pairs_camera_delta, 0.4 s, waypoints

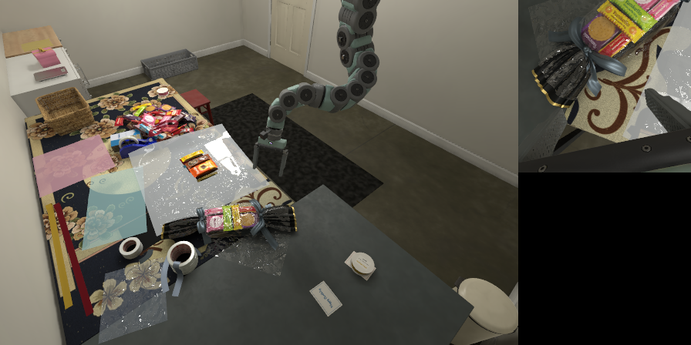R 38 -13 1095, -13 89 43, -93 -26 26, 110. Base. Camera 976, 0 -69 -73

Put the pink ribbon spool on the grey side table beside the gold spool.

position x=+0 y=+0 z=+0 | base forward=-8 left=-109 turn_left=-2.6
